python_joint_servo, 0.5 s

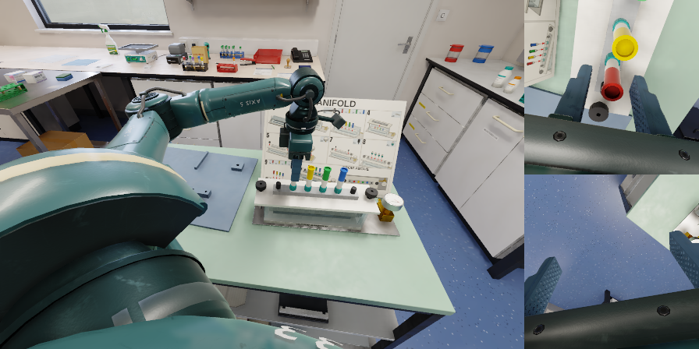R joints 151 25 -119 87 -38 97 -130, 397 -126 442, 0 0 -100, 0 100 0, 110. L joints 77 64 -69 105 -94 100 -8, 441 322 163, 0 0 -100, -74 -67 0, 40. Torso joints 474. Base. Head 47 40. Camera 87 63 511, 52 56 -64, 74 -68 0
right.servo_j([2.632, 0.443, -2.082, 1.515, -0.660, 1.702, -2.262])
right.gripper.move(0.110)
left.servo_j([1.335, 1.108, -1.206, 1.838, -1.635, 1.747, -0.134])
left.gripper.move(0.040)
torso.move(0.474)
base.move(0.000, 0.000, 0.000)
head.move(0.827, 0.699)

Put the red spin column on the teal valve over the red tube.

left.servo_j([1.371, 1.104, -1.185, 1.836, -1.607, 1.794, -0.127])
head.move(0.825, 0.699)
